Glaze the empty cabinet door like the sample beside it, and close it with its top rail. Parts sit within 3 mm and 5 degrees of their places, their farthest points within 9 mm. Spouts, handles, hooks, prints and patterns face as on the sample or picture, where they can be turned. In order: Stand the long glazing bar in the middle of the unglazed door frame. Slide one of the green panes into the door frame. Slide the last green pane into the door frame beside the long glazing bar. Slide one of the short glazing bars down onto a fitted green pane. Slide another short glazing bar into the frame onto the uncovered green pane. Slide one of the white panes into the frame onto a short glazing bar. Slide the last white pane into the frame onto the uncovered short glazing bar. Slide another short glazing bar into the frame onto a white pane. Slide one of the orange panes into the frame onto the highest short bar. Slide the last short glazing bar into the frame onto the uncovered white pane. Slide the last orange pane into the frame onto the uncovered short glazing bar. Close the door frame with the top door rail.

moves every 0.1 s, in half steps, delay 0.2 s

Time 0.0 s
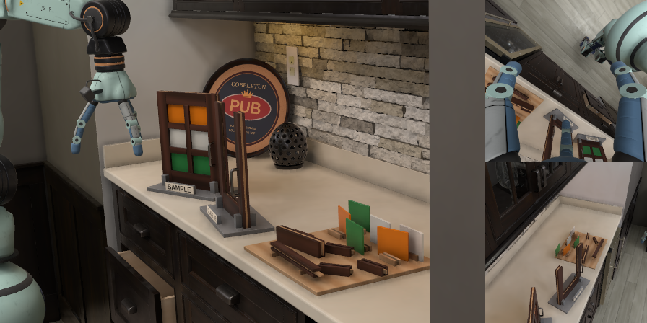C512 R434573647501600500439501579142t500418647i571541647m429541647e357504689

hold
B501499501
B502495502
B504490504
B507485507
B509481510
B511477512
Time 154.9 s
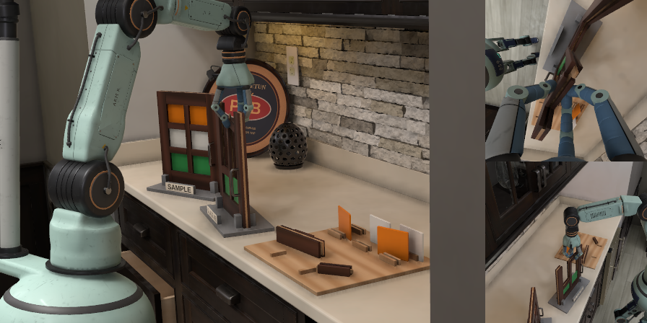C512 R493583751500600500597500524012t500475646i506505645m494505644e438511685

Rt500492500i518509501m482508501
Rt500498500i516508501m484508502
Rt500504500i507504501m493504501
Rt500506500m498501501
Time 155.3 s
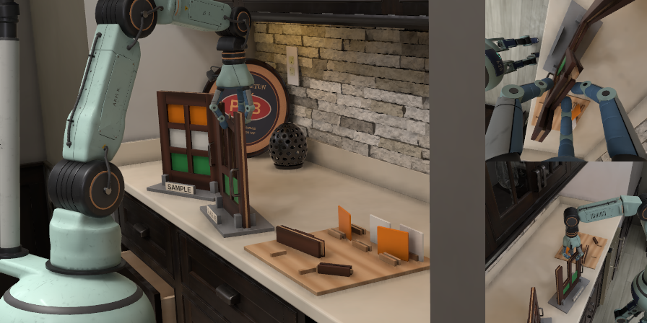C512 R493583751500600500597500524033t500467646i517510645m483510645e438511685

hold
R500492500
R500476500
R500468500500496498500t500510500i491495500m509495500
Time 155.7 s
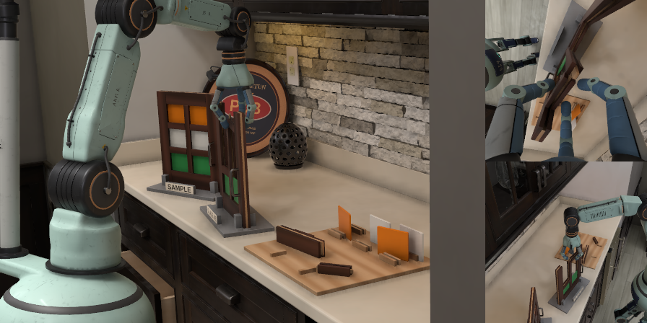C512 R493583751500600500597500524041t500472646i525514646m475514646e438511685

R500474500499488494500t500505499i494496498m506497498
R500486500496478489500t500503500i497498500m503498500
R498494500495472486500t500504500i497498500m503498500
R497498497495470485500t500503500i498499501
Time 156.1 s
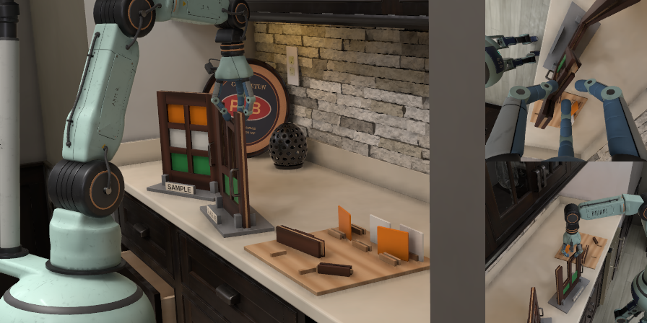C512 R493577751502600500596498528028t500478646i519511646m481511646e437511684

R497498495495470485500t500504500i497498500
R499498498495468485500t500506498i493496497m507496497
R499500498495468485500t500513494i484491491m516491491
R497500497495468485500t500502499i497498499m504498499
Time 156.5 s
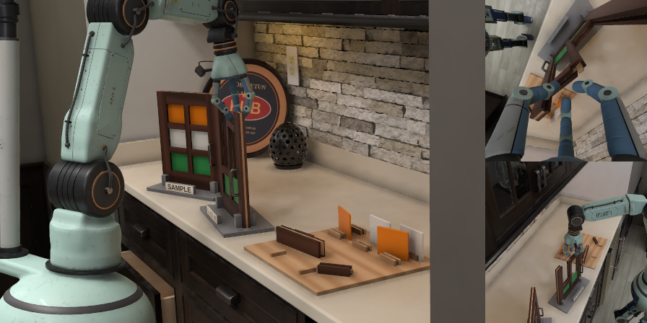C512 R492577751514599498587489548023t500481646i517510646m483510646e434509682

R499500498496470483500t500504499i494496498m506497498
R499500498496468483500t500492504i508505505m492505505
R499500498495468485500
R499498498495470485500
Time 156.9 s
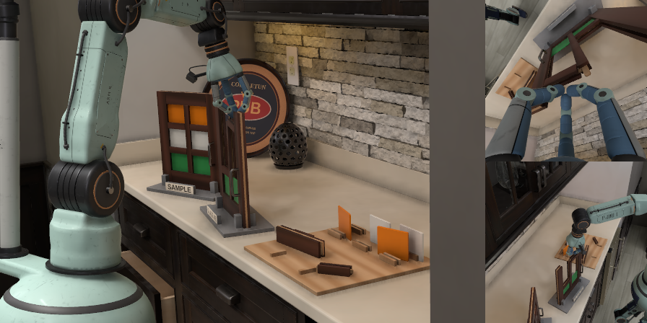C512 R493576750526596499571481567005t500488644i509505643m492505643e430507678

R497500497495468485500
R497500495495468485500
R499500496495470485500
R499500496495470485500
